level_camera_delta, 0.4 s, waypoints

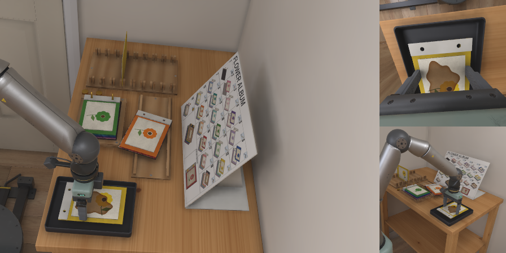R -145 1060 696, 0 100 0, 1 0 100, 95. Camera 1093, 10 72 69, 99 -13 0

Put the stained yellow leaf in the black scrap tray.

R501524500500500500491
